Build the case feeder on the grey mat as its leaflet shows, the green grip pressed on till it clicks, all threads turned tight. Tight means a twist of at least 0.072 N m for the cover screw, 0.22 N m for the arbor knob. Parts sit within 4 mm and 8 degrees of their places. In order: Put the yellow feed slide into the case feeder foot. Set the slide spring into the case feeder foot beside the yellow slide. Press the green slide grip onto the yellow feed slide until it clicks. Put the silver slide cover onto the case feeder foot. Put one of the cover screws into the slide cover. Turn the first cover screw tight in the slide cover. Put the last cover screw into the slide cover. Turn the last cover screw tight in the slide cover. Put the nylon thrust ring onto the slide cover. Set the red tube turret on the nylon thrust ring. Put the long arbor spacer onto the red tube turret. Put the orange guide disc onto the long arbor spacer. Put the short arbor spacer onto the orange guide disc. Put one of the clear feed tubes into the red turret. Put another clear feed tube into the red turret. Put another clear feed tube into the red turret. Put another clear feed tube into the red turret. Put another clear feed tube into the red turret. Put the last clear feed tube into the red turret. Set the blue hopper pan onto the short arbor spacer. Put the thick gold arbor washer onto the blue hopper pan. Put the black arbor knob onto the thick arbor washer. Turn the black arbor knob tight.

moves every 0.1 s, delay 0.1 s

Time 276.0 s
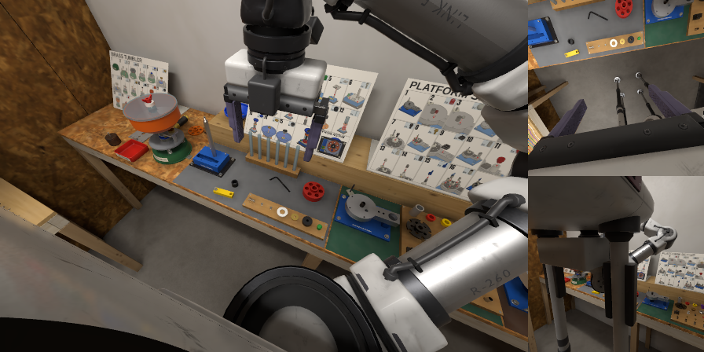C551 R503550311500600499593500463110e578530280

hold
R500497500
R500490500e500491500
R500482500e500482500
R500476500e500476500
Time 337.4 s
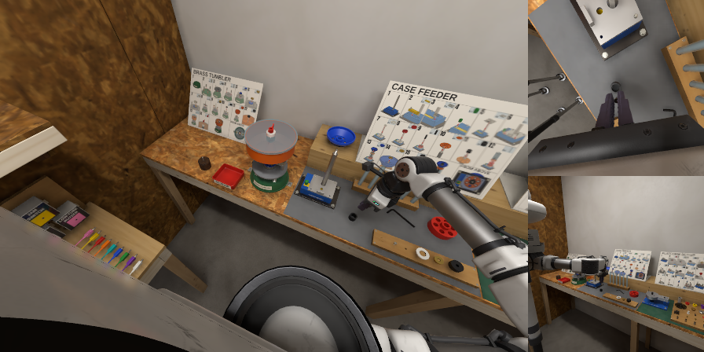C551 R580644342485598512560500580008e596578249

R459505535500474500500e497503547
R466504529500478500500
R475503520500484500500
R487501511500491500500
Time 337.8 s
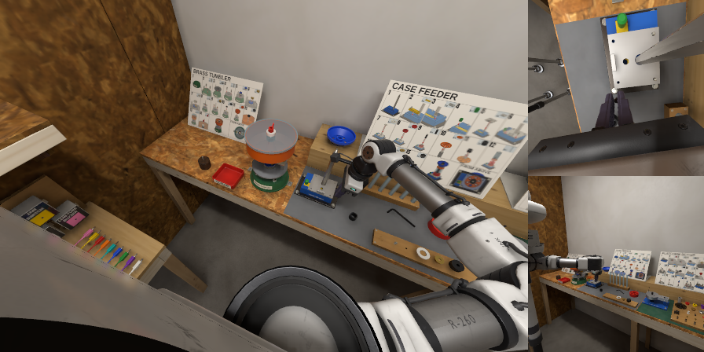C551 R566645354482598506532500595008e595578263

hold
hold
hold
hold
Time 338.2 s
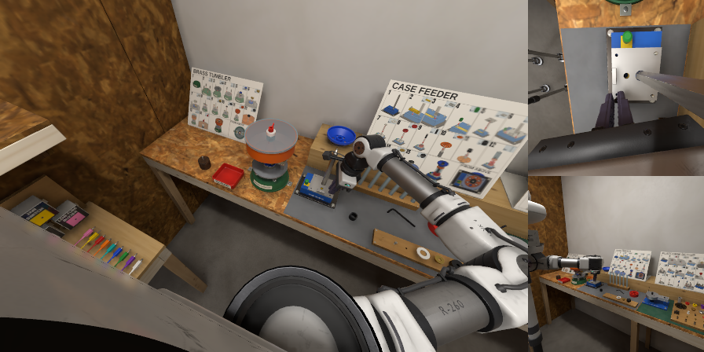C551 R563645357481598505525500597008e594579267

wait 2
R499504501501501503500
R498507501501501505500
R498506500
hold
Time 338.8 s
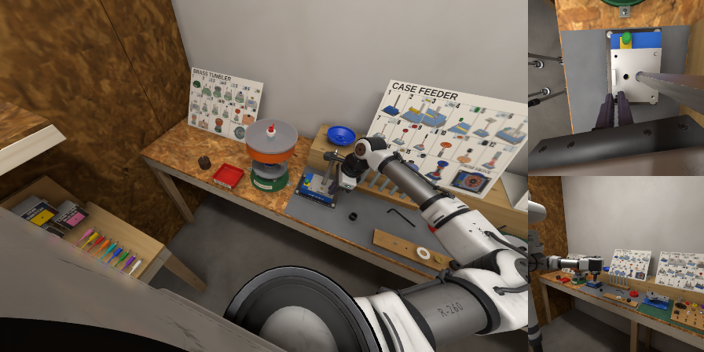C551 R562647357477597506526500597008e594582266

R499502500
R500503500
R500504500
R500504500
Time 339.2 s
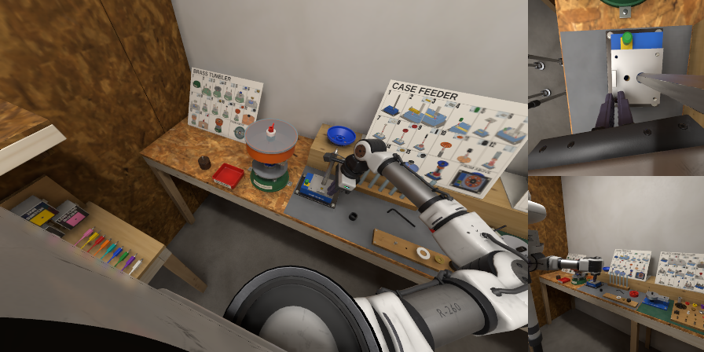C551 R562648357477597506526500597008e594583266

hold
hold
hold
R500502500
R500505500
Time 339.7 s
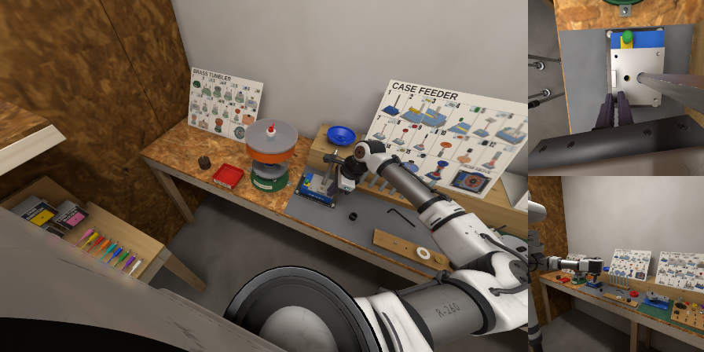C551 R562649357477597506526500597008e594583266

R500507500
R501508500
R500508500
hold
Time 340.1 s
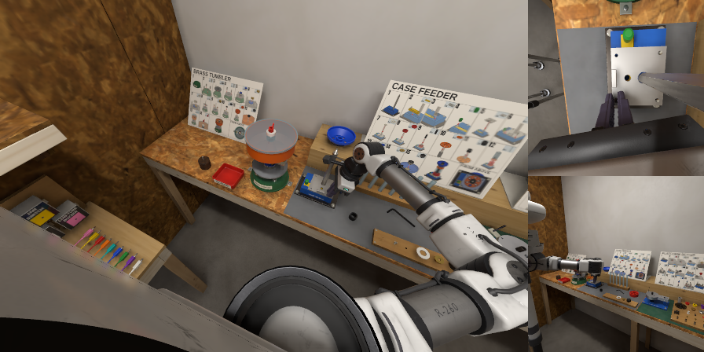C550 R562651357477597506526500597008e594584266

hold
R500501501500512501500e501497495
R500501501500526501500
R501501502500541500500
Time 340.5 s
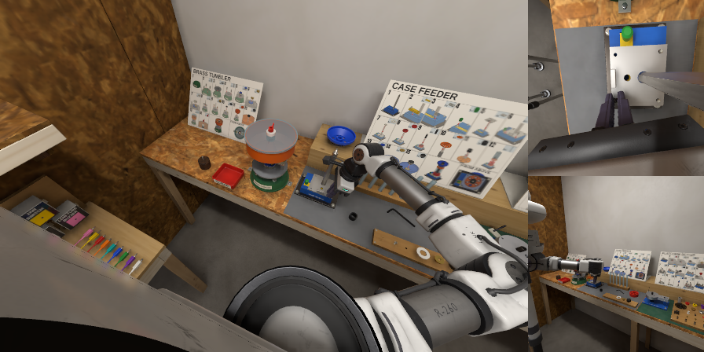C551 R562651357477597507531501595008e594584266

R502501502500552500500e502500486
R502501502500559500500
R502501501500561501500e501499493
R503501500501561501500
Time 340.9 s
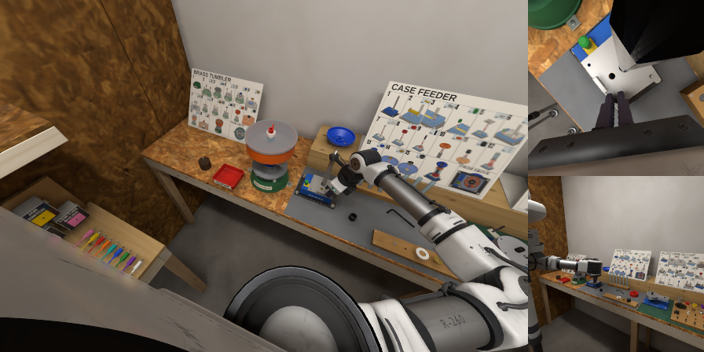C550 R563652358489597521590500544008e595585260

R502501500501560501500e499502505
R502500499500560501500
R502500499500558501500
R501500498500548501500e496508516
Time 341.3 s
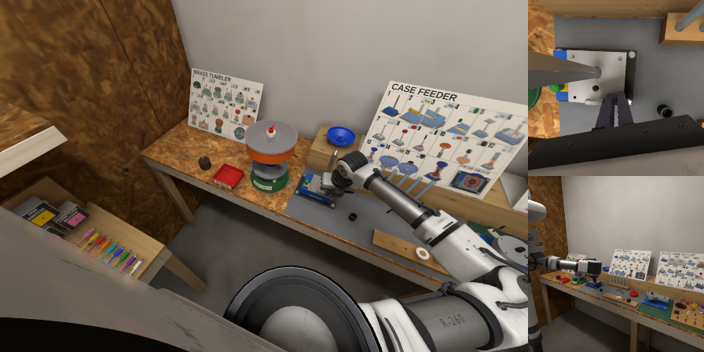C551 R564652358509597523592500461008e594586263

R500500499500536501500
R500500499500520501500
hold
hold
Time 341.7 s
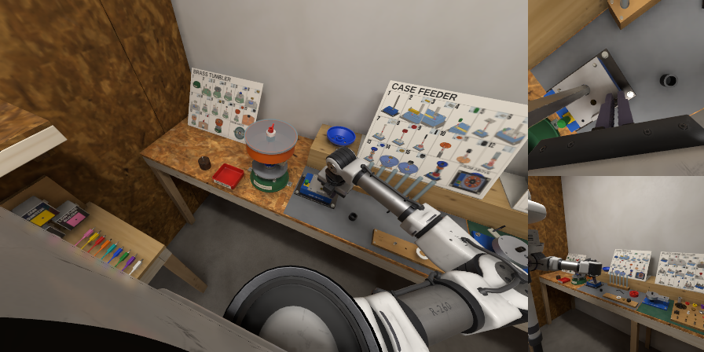C551 R565652358518597517567501426008e593588267

hold
hold
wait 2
R498500500499488500505
R498500500499474500500e502494493
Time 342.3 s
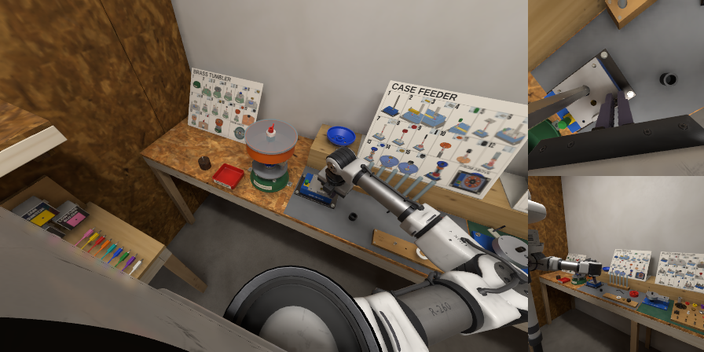C551 R565652358517597517567501426008e593588267

R497500501498458500500
R497500500498446499500e504487487
R497500500498440499500
R499499499498440499500
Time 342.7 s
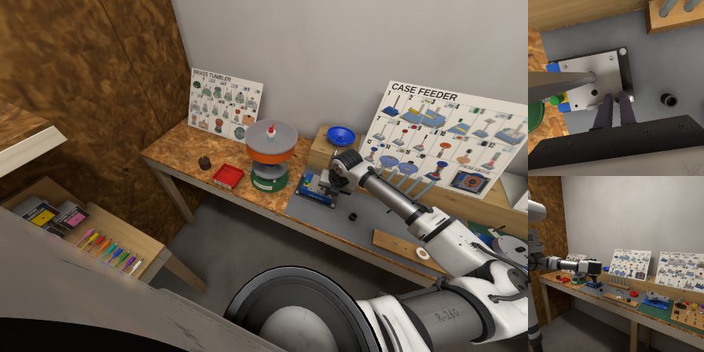C551 R564652358507597522596499471013e594585263

R498500499498440499500
R498500499498440499500e500495504
R498500499498440499500
R498499499498441499500
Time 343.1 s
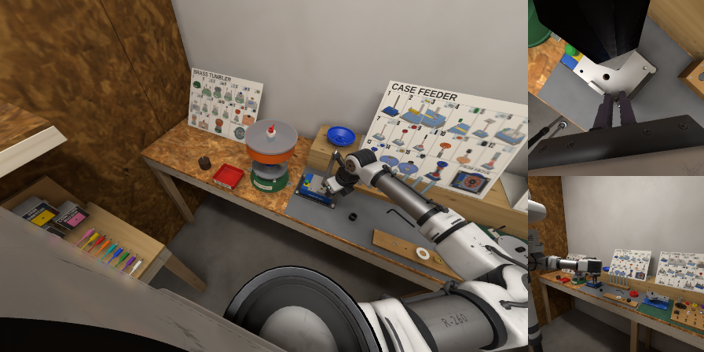C551 R563652357488598517579499561013e595582263

R498499499499451500500e498497513
R499500499499466500496
R500500499499492499500
R500500500500518500496
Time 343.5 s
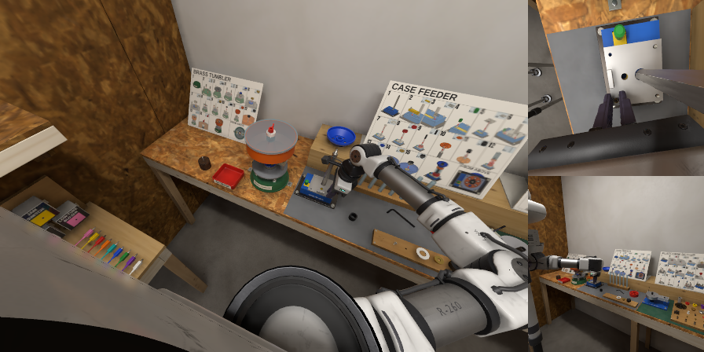C551 R562652357482598507532500595013e594581267

R502500501500540500497
R502500501500553500500e502497490
R503500501500559500497
R503500500500560500500
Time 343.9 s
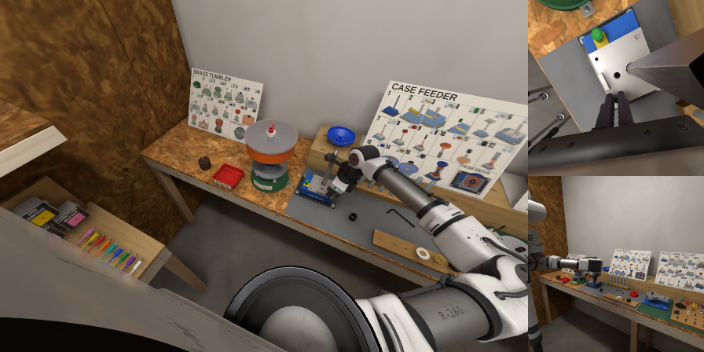C551 R563652358487598514571500571008e595582264

R503499500500561500500e500499501
R502499499500561500500
R502499499500560501500e498501510
R502499498500558501500
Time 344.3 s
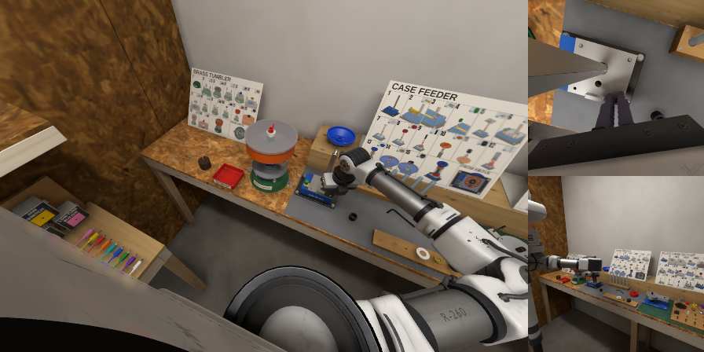C551 R564652358504598519598499482008e594582265

R501499498500548500500
R500499498500534500505e498503509
R499499499500508501500
R498499500500483501500
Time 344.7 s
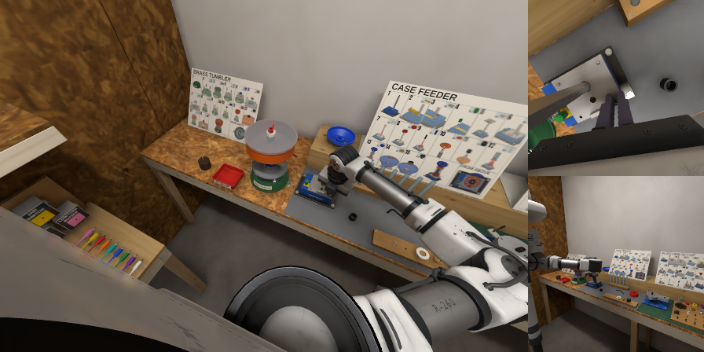C551 R565652357514598513571499430008e594583268

R497499500500460500500e503495488
R497499500500446500500
R498500500499441500500e503493488
R498501500499440500500
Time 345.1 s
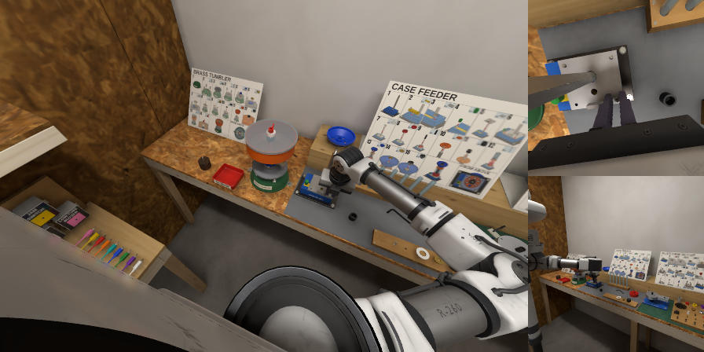C550 R564652358504598519598500481013e595581264

R498500500500440500500
R498500499500440500500e500499501
R498500499500440500500
R498500499500441500500
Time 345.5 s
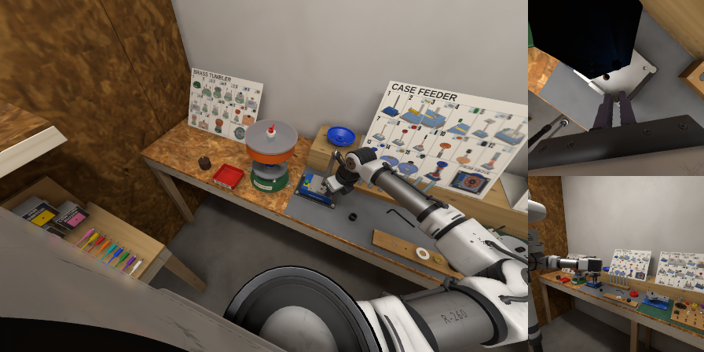C551 R563652357490598516585500553013e595581263

R498500499500451500500e498499511
R499500498500466499496
R500500499500493499500
R500501500500518500496
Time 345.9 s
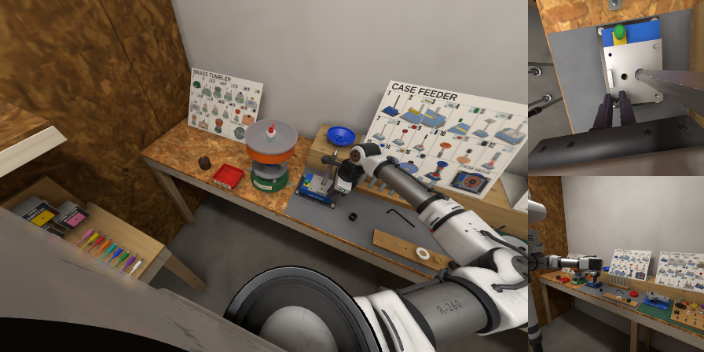C551 R562652357482598506532500595013e594580267

R501500502500540500500e502499490
R502500502501552500500
R502499502501558500500e502496491
R502500501501560501500
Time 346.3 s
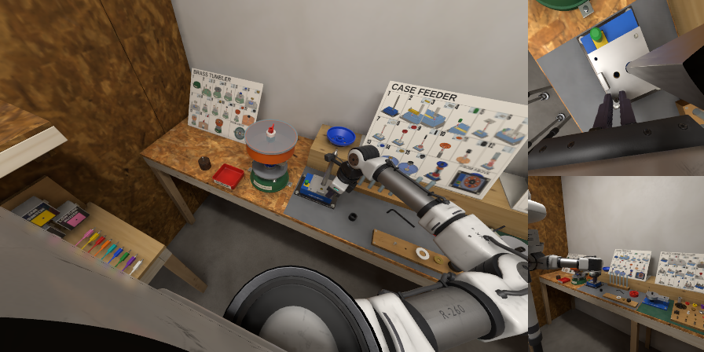C551 R563652357487598514571500570013e595581264

R502500500500560501497e500498501
R502500500500560501500
R502500499500560501500
R502500499500558501500e497505513
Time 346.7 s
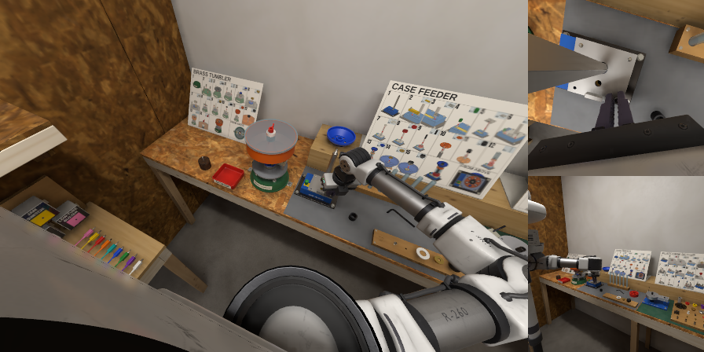C551 R564652358504598519598499482008e595581265

R501500499500549501500
R500500499500536501500
R500500499500519500500
R499500499500507500500
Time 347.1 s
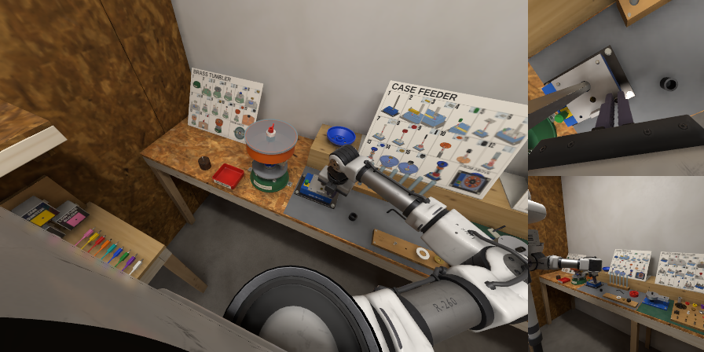C551 R565652357514598514572500431008e594583268

hold
R499500500
R499500500500497501505
R499500500500487501500e501494497
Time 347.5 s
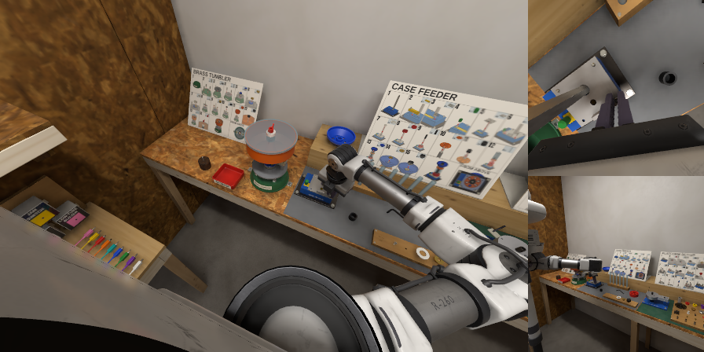C551 R565652357515598513568499426008e593583269

R498500500500475500500
R498500500500459500500
R499499501499448500500
R499499501499442500500e503494488
